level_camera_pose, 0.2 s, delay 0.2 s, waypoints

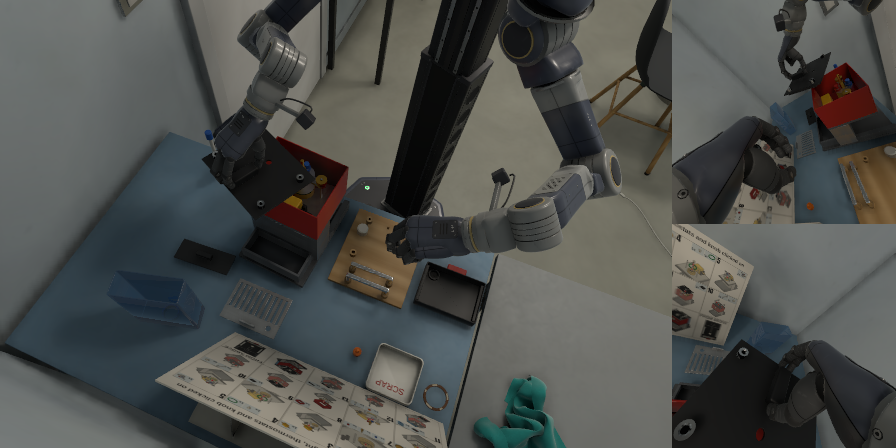R -163 745 524, -7 100 -5, -75 -9 -66, 55, tips 15 11 124, 24 82 126, 7 82 125, -10 43 56, -22 42 50. L 158 736 355, -26 97 4, 96 26 -14, 19, tips 15 -30 124, 23 -64 125, 6 -64 126, -10 -40 66, -21 -39 59. Base. Camera 1068, 3 88 48, 100 -4 0
R459686381493600495425491434055t500500500i500500500m500500500r500500500l500500500 L539684339474597504596526486019t500500500i500500500m500500500r500500500l500500500 B500500500

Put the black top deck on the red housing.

R475686384495600494445492417041t502530494i499484498m499486496r500499500l501500500 L539684339475597504596526486020t500501500i501500500m501500500l501500499
